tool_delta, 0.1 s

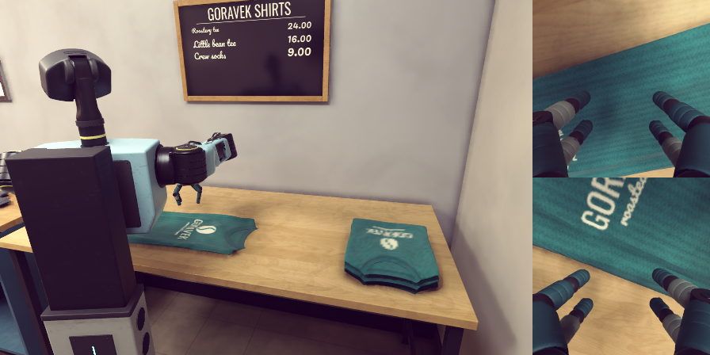R -364 584 1365, 1 100 0, -99 1 -14, 65, tips 18 -41 131, 19 41 131, -19 41 131, -19 -41 131. L -532 583 1199, -1 100 1, -86 -1 51, 65, tips 19 41 131, 19 -40 131, -19 -41 131, -19 41 131. Base. Camera 668, -1 34 94, 100 3 0

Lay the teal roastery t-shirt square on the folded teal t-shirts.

R500519509499500520501t500500500i500500500m500500500r500500500 L500461510501501486501t500501500i500500500m500500500r500500500
